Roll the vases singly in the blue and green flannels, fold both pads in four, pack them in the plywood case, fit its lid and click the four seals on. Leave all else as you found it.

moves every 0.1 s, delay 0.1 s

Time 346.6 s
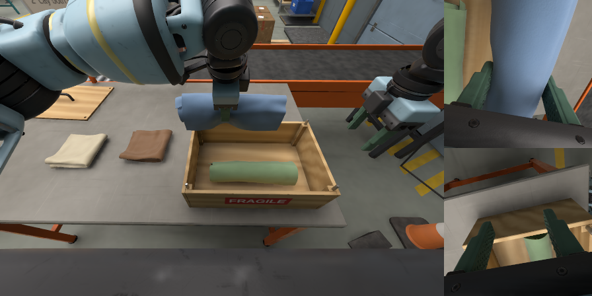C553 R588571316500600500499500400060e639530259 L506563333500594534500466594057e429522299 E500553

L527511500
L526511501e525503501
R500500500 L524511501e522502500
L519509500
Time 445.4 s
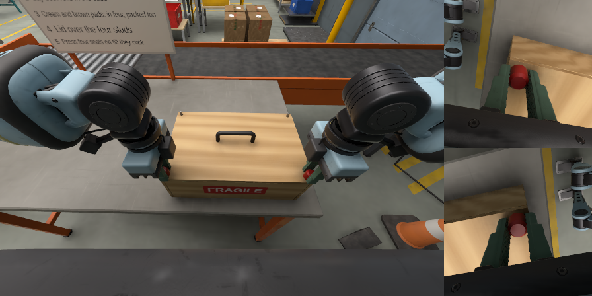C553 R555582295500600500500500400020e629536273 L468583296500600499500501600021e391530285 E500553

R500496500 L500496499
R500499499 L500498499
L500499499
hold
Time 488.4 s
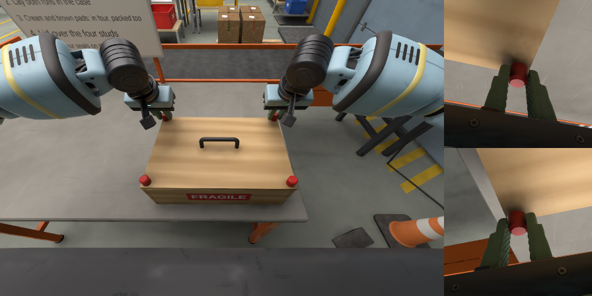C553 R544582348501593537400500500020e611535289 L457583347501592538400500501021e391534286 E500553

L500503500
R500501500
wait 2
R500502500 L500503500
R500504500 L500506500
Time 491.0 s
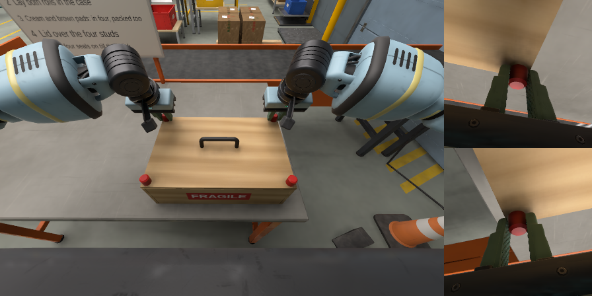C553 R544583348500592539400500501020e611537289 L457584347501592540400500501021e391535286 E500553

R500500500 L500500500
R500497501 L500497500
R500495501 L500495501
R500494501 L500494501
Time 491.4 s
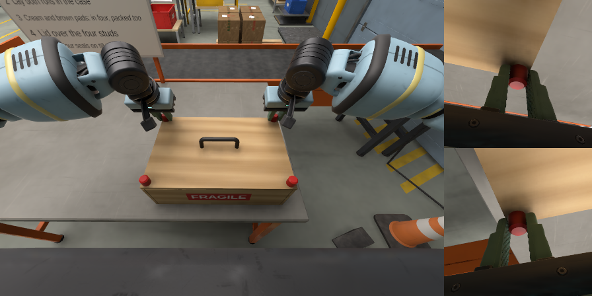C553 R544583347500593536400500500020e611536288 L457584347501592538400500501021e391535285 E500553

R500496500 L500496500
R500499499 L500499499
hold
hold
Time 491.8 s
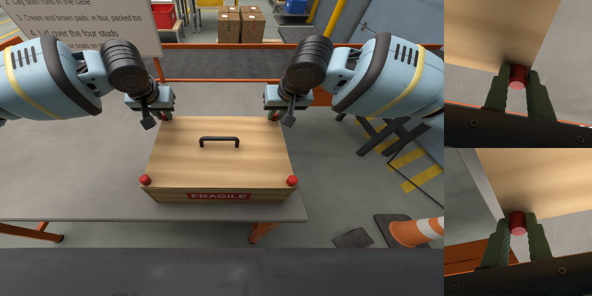C553 R544582348500593537400500500020e611536289 L457584347501593538400500501021e391535285 E500553

hold
R500500498 L500500499
R500501499500500500510 L500501499500500500510
R500500499500500500506 L500500499500500500506
hold
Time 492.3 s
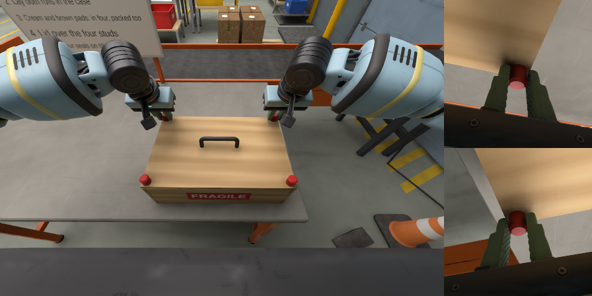C553 R544582348500593536400500501030e611536289 L457584347501593538400500501029e391535286 E500553

L500501499
R500502500500500500509 L500502500500500500509
R500501500 L500501500
R500498499500500500507 L500498499500500500510
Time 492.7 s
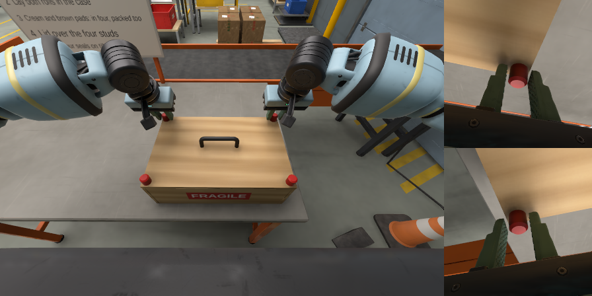C553 R544582348500593537400500500035e611537289 L457584347501593538400500501036e391535286 E500553

R500493498 L500493498
R500489497 L500489497
R501486496 L499486496
R501484496500500500507 L499484495500500501506
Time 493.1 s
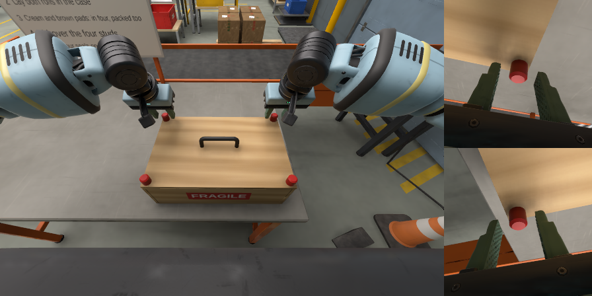C553 R544579347500593537400500500042e611535288 L457580346501592538400500501043e391533285 E500553

R503480494 L497479494
R505476491500500500503 L495476492500500500503
R507475489 L493476490
R509479489 L491478488e492487492
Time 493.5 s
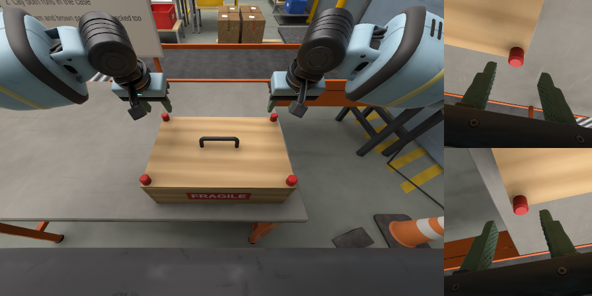C553 R545570344500593537400500500052e613532287 L456572344500592538400500501052e389530284 E500553

R511481488 L489481488
R514482487500500500504e513490489 L486482488499500500504
R517482486e516490486 L483482487
R520483486 L479483485
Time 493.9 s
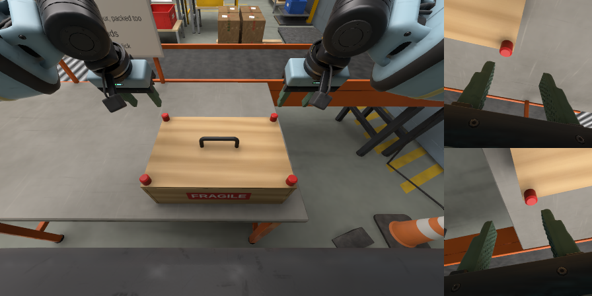C553 R551561338500593537400500500056e619527282 L450562337500593538400500501056e383525278 E500553

R522486485 L477486485
R524488484499500500503 L476488485500500500504
R523490486 L477490486
R520493488 L480493488
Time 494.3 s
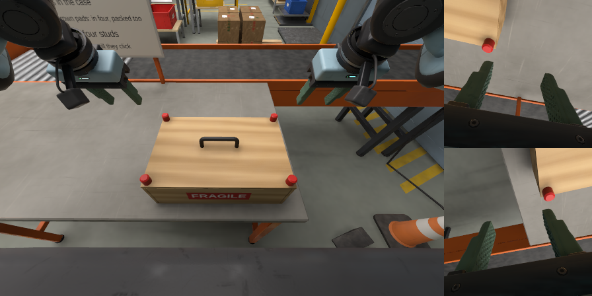C553 R560555332500593537400500500059e625526276 L441557332500593538400500501060e377524272 E500553

R516496490 L484496491
R512498493 L488497493
R506499497 L494499496
hold
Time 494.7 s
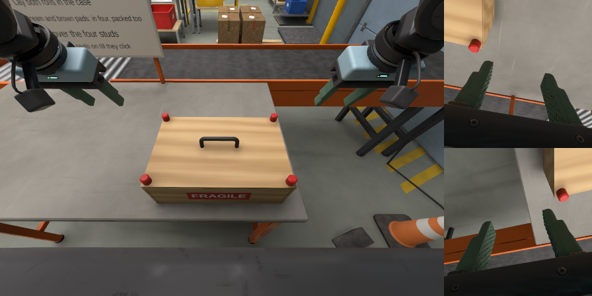C553 R567553328500593537400500500059e631526270 L434554327501593538400500501060e372525265 E500553

hold
hold
hold
hold
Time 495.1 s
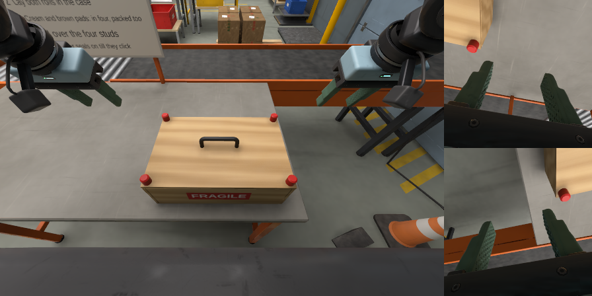C553 R568553328500593537400500500059e631526270 L433554327501593538400500501060e372525265 E500553

hold
hold
hold
hold
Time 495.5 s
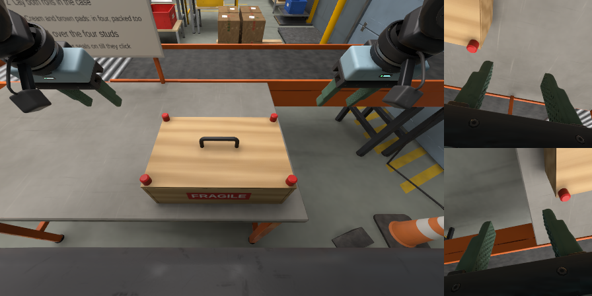C553 R568553328500593537400500500059e631526270 L433554327500593538400500501060e372525265 E500553

hold
hold
hold
hold
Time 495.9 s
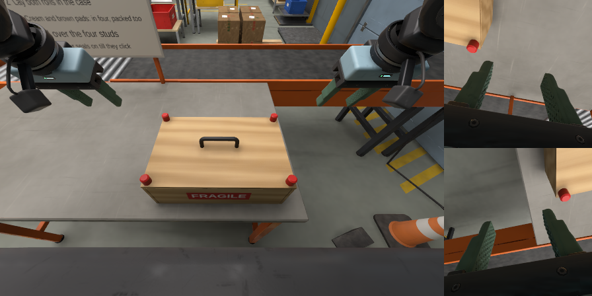C553 R568553328500593537400500500059e631526270 L433554327500593538400500501060e372525265 E500553

done
